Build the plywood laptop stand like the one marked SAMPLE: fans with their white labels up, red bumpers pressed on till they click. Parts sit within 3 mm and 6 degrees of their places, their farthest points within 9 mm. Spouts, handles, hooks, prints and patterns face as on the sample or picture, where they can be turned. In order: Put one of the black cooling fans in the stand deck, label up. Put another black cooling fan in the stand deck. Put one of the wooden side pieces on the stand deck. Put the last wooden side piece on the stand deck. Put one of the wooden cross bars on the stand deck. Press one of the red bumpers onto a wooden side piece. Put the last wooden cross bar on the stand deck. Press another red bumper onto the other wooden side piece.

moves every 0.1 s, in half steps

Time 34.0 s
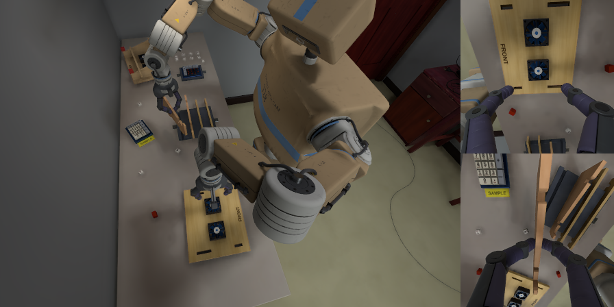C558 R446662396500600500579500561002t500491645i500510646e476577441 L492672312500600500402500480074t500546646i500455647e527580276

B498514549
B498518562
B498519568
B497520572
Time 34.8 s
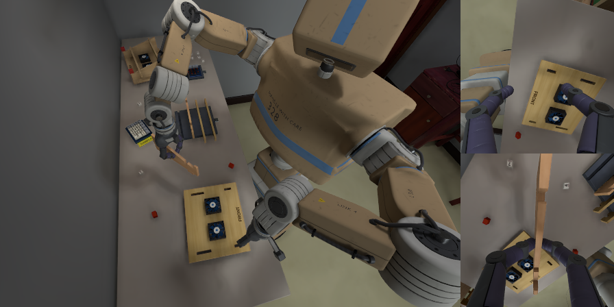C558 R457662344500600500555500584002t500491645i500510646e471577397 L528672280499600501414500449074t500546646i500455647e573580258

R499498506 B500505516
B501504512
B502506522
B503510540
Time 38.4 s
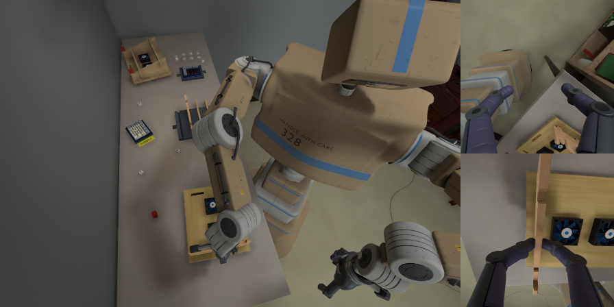C558 R499689274496600504480496598002t500491645i500510646e496598324 L577672257500600500442500419074t500546646i500455647e627580254

R499512506
R500512504
R500514504
R500514504498500499500e495526497
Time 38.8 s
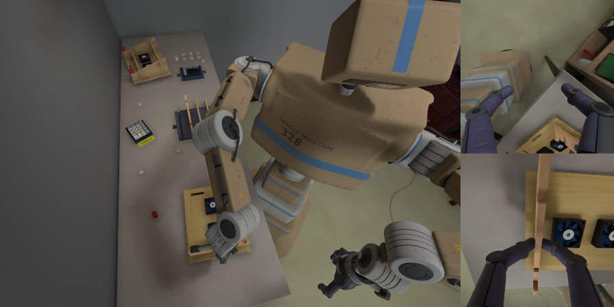C558 R499692275496600504480496598002t500491645i500510645e496600324 L577672257500600500442500419074t500546646i500455647e627580254

R499514506
R499510506
hold
R500506504
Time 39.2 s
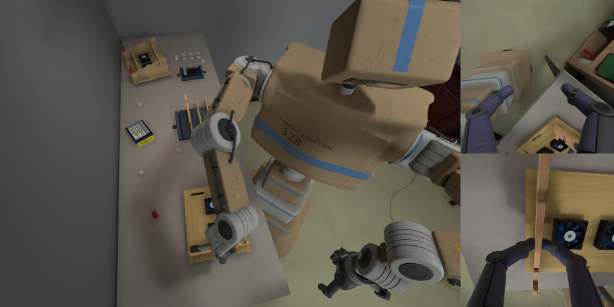C558 R499693275497600503480497598002t500491645i500510645e495602324 L578672257500600500442500419074t500546646i500455647e627580254

hold
hold
Rt500515493i500476488 L486496512t500494500i500506500
R500502504t500505498i500491497 L471496522500498500500t500488500i500512500
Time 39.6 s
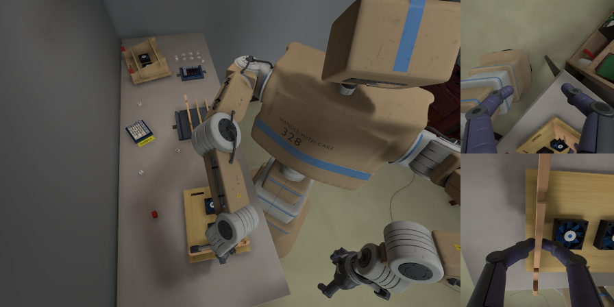C558 R499693274497600503480496598002t500491645i500510645e495602324 L577672257500600500442500419073t500545646i500456647e626580254

R499500506t500499500i500501500 L452498534500496500500t500488500i500512500
R499496506t500497500i500503500 L439498543500494500500t500488500i500512500
R499482506t500495500i500504500 L431496550500494500500t500488500i500512500
R496462507t500492500i500507500 L435496547500494500500t500488500i500512500
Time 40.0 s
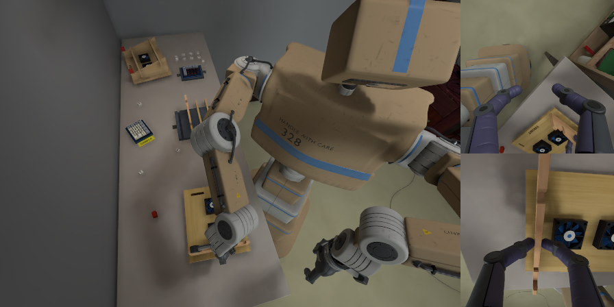C558 R499692275497600503480496598009t500488645i500513646e495601324 L565672265500600500444500417043t500529646i500470647e614580257

R480438514t500493501i500505501 L450496538t500495500i500505500
R463424522 L468498527499496502500t500494498i500510497
R442424531 L485498514t500497500i500505500
R430432535 Lt500493498i500511497
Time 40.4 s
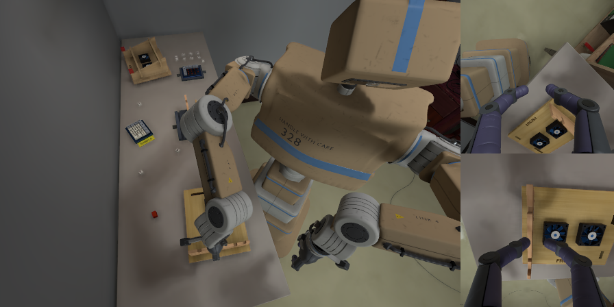C558 R492679278497600503480497598021t500481646i500518647e489592329 L557672270500600500447500415024t500520645i500480645e607581260

R439452531 L501498503500500500500t500486495i500520492
R458470524 L501498503t500498500i500504499
R480484514 Lt500504502i500494503
Lt500508504
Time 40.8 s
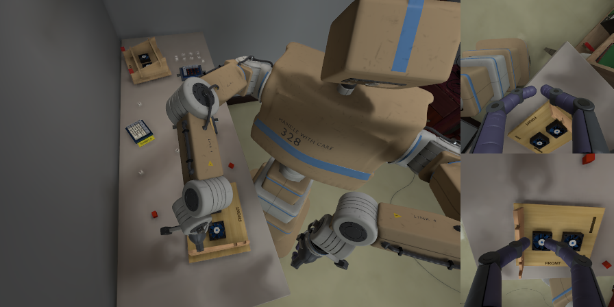C558 R482672282497600503480497598021t500481646i500518647e482586334 L557672270500600500447500415010t500515644i500489644e606581260

hold
hold
hold
hold
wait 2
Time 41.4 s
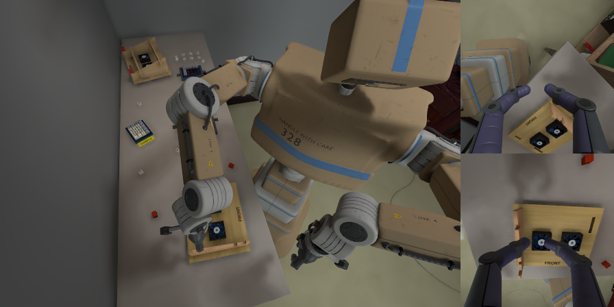C558 R482672282497600503480496598021t500481646i500518647e483586334 L557672270500600500447500415021t500519646i500482646e606581260

B499497497
B495490488
B488479474
B482468460
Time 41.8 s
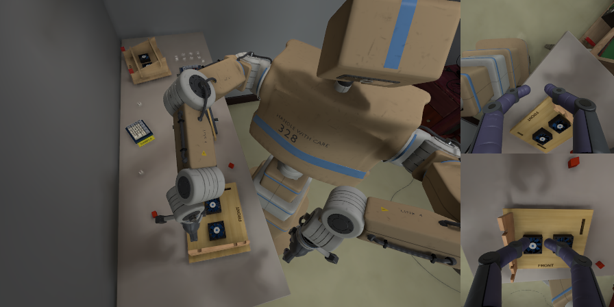C558 R476672292497600504485496599021t500481646i500518647e479586341 L550672276500600501443500418021t500519646i500482647e600581263

B477459450
L499496506 B473453442
B470448437
B470448436
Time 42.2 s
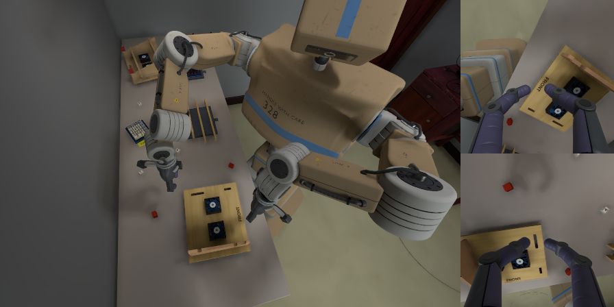C558 R455672331498600504501496600021t500481646i500518647e468586376 L526672303500600500430500429021t500519646i500482647e575581280

B472451440
B476457447
B480465457
B486476470
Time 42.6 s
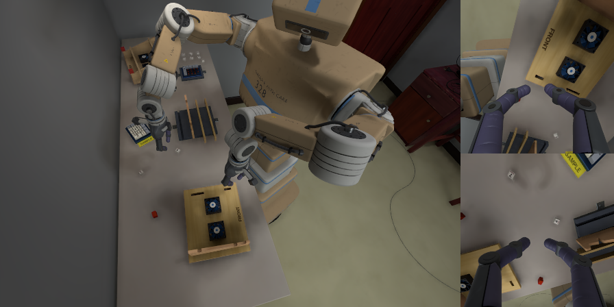C558 R443672366498600503516497599021t500481646i500518647e462586411 L510672329500600500421500439021t500519646i500482647e554581299

B493487484
B498491490
B499484483
B497471469
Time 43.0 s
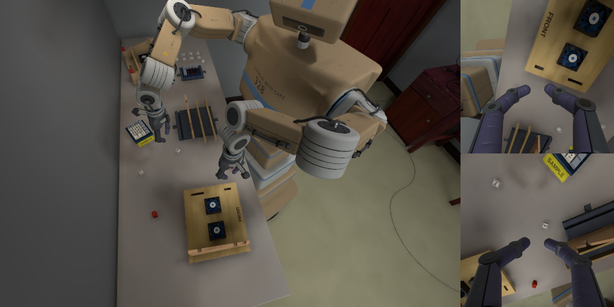C558 R440672375498600505520496598021t500481646i500518647e461587421 L504672334500600501418500443021t500519646i500482647e547581306

B494457454
B492446443
B491441436
B491438433
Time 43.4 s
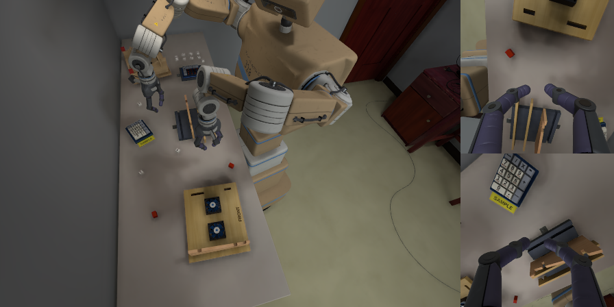C558 R426672417499600504536497593021t500481646i500518647e454586455 L483672367500600500410500457021t500519646i500482647e522581328

B490439434
B491445440
B494456452
B496467464
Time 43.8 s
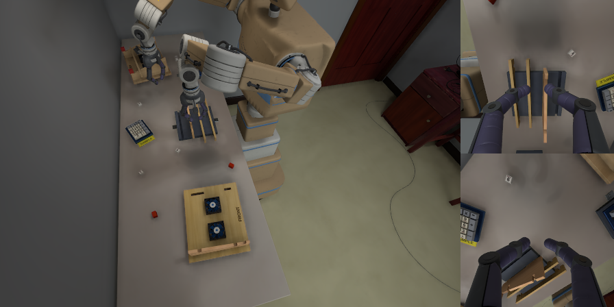C558 R419672458500600504550497586021t500481646i500518647e454586492 L468671399500600500404500472021t500519646i500482647e499581355

B498483482
hold
hold
hold
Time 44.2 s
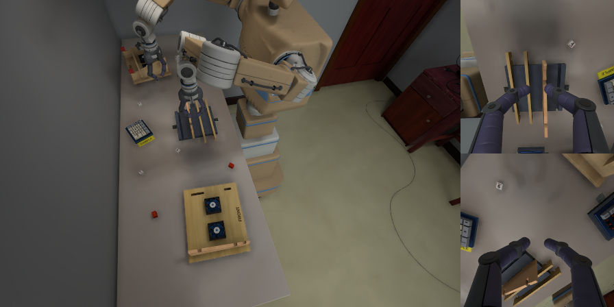C558 R419672461500600505552496586021t500481646i500518647e455586499 L466672401500600500404500474021t500519646i500482647e496581360

hold
hold
hold
hold
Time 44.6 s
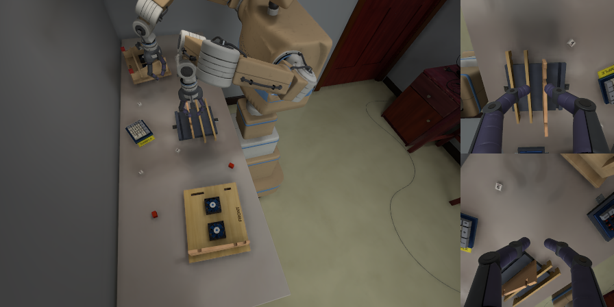C558 R419672462500600504552496586021t500481646i500518647e454586499 L466672402500600500404500474021t500519646i500482647e496581361

L502498501
L495502516
L486506531
L475512550
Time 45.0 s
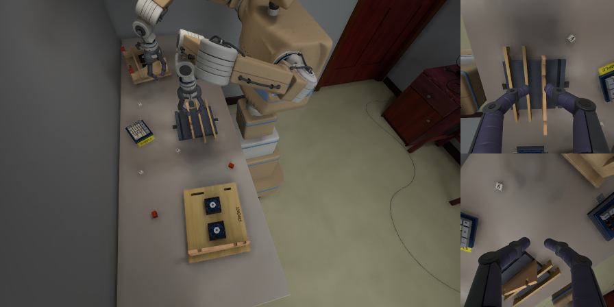C558 R419672462500600504552496586021t500481646i500518647e454586499 L464673406500600500404500474021t500519646i500482647e494582364

L467518564
L466528568
L468534562
L481536540
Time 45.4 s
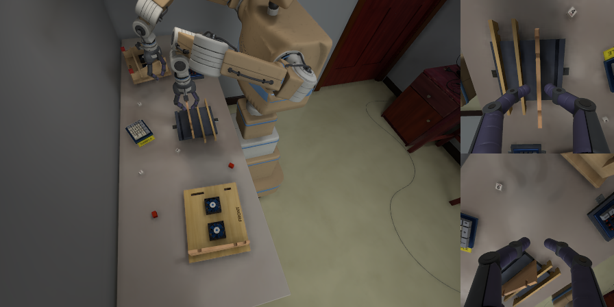C558 R419672462500600504552496586021t500481646i500518647e454586499 L457679419501600500404501474021t500519646i500482647e489587378

L494532518
L502518501
hold
hold
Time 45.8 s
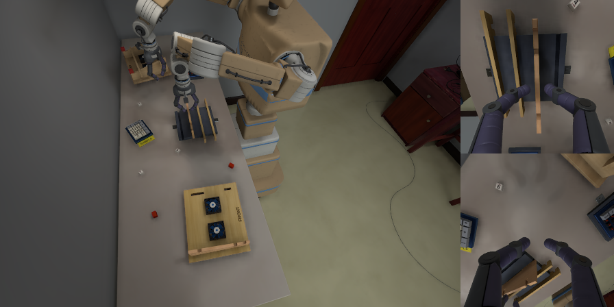C558 R419672462500600504552496586021t500481646i500518647e454586499 L457683420500600500404500474021t500519646i500482647e488590381

hold
L502512501500502500500
L502528501
L502538501
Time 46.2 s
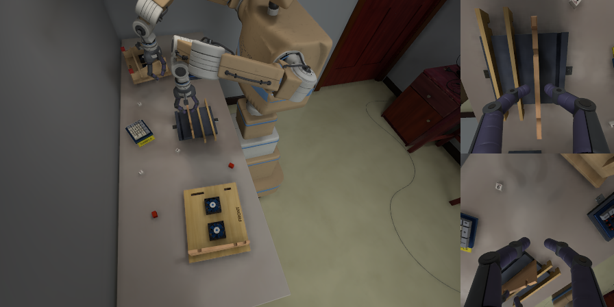C558 R419672462500600504552496586021t500481646i500518647e454586499 L456687420500600500403500474021t500519646i500482647e487592381

L503538499
L504532500
L503522499
hold
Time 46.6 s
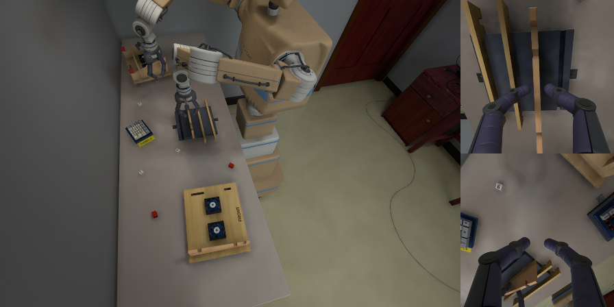C558 R419672462500600504552496586021t500481646i500518647e454586499 L457693420500600500403500475021t500519646i500482647e486597382

L503502499
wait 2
Lt500495500i500505500
hold
Lt500494500i500505500
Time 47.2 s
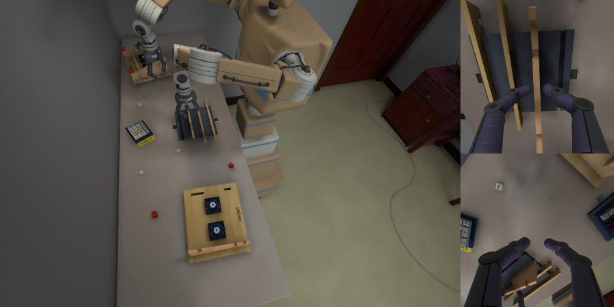C558 R419672462500600504552496586021t500481646i500518647e454586499 L457693420500600500403500475015t500516646i500485647e486597381

Lt500495500i500505500
Lt500495500i500505500
Lt500495500i500505500
Lt500496498i500505498
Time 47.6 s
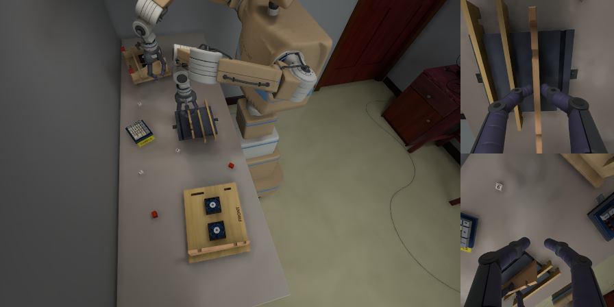C558 R419672462500600504552496586021t500481646i500518647e454586499 L457693420500600500403500475006t500511647i500488647e486597381

Lt500488494i500518491
Lt500481489i500529483
Lt500479488i500531481
L503494499t500479488i500531481
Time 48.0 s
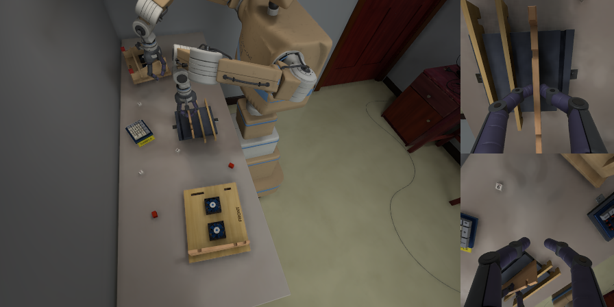C558 R419672462500600504552496586021t500481646i500518647e454586499 L457693420500600500403500475003t500509645i500490646e486597381

L503488499
L504476498499498502500t500480489
L508458486499490502500
L514444469500482500500
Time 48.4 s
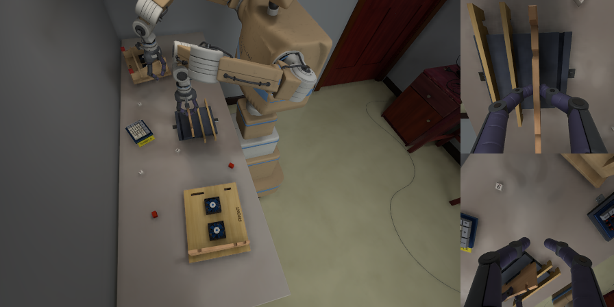C558 R419672462500600504552496586021t500481646i500518647e454586499 L457689419499600500404499472003t500509645i500490646e486595380

L521448445502472501500e518464439
L528462426502464501500
L532476419501462498500
L531482416501462498500
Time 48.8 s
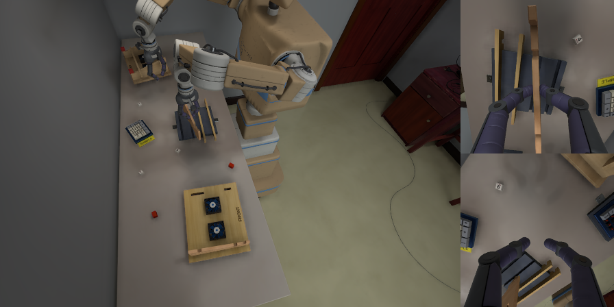C558 R419672462500600504552496586021t500481646i500518647e454586499 L461681406499600501413499451003t500509645i500490646e491589365

L532486414500460500500
L531488416500460500500
L531490416501462498500
L531490416501462498500e546498430
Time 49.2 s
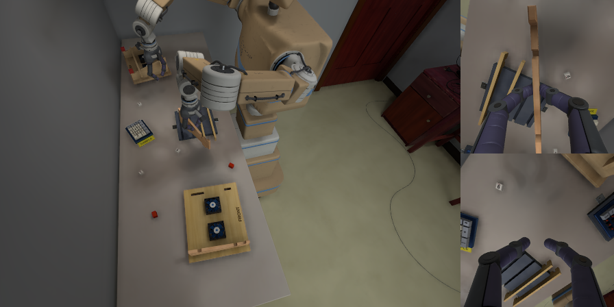C558 R419672462500600504552496586021t500481646i500518647e454586499 L467679388498600501430500429003t500509645i500490646e499589348

L532492414500460500500e550498436
L532492414500460500500e553500438
L531494416500462500500
L531496416500462500500
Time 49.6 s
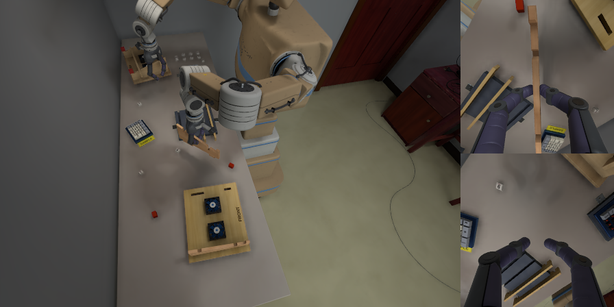C558 R419672462500600504552496586021t500481646i500518647e454586499 L473678370498600502452500412003t500509645i500490646e510589334

L534498416500460500500
L531498416500460500500
L531500416500460500500
L530500418500460500500
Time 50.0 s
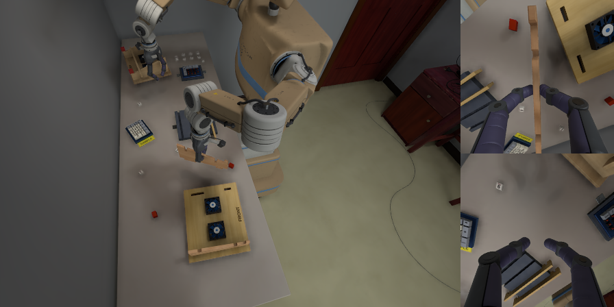C558 R419672462500600504552496586021t500481646i500518647e454586499 L480679353497600502479501402003t500509645i500490646e524592323

L532504419501462498500
L530508418501462498500e552512475
L530514418500460500500
L528520426500462500500
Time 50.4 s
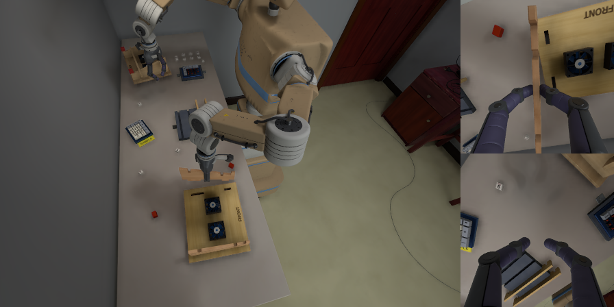C558 R419672462500600504552496586021t500481646i500518647e454587499 L486681335497600503507503400003t500509645i500490646e536595317

L520528451500474500500
L511530478498486499500
L504520498
hold
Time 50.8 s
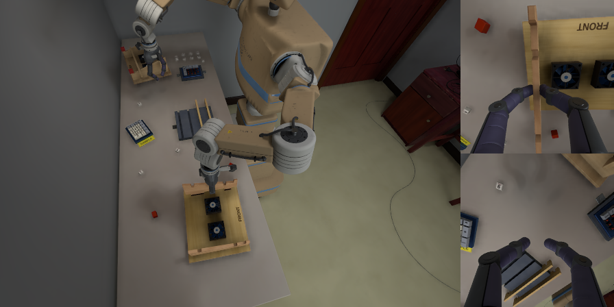C558 R419672462500600504552496586021t500481646i500518647e454587499 L488687328498600503520503402003t500509645i500490646e539599315

hold
L501494503499500502500
hold
L501498503
